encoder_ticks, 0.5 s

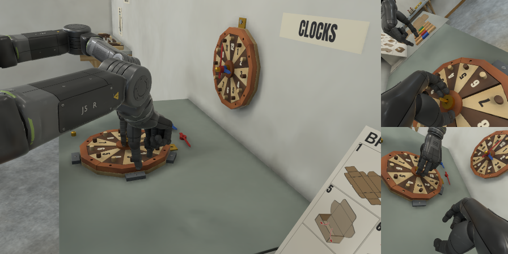R joints 131 75 -120 120 106 -54 -10, 414 -258 125, 0 0 -100, 64 77 0, 23, tips 15 20 125, 15 73 125, 7 43 74, -10 40 66, -21 39 60. L joints 101 31 -100 102 112 -49 -33, 420 0 52, 0 1 -100, 8 100 1, 34, tips 16 -22 125, 24 -71 125, 6 -72 125, -10 -41 64, -21 -39 58. Torso joints 246. Base. Camera 274 -843 455, 36 85 -39, 93 -37 5
3538,2905,685,3410,3257,1434,1932,23,15,20,125,15,73,125,7,43,74,-10,40,66,-21,39,60,3193,2406,907,3213,3324,1486,1678,34,16,-22,125,24,-71,125,6,-72,125,-10,-41,64,-21,-39,58,246,0,0,2048

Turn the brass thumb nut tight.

3535,2903,683,3409,3255,1438,1932,23,15,21,124,15,74,125,7,44,73,-10,40,65,-21,39,60,3263,2417,827,3389,2841,1528,2529,34,15,-23,125,24,-72,125,6,-72,125,-10,-41,65,-21,-39,58,248,0,0,2048
